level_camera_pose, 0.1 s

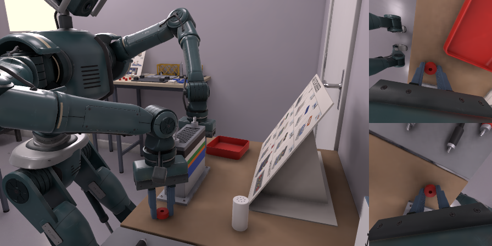R -55 378 554, 0 100 0, -95 0 -30, 27. L 36 378 859, -1 100 0, 94 1 -35, 28. Base. Camera 393, 0 30 95, 100 1 0
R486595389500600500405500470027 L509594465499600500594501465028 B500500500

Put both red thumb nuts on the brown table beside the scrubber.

R486595389500600500405500470044 L509594465499600500594501465044
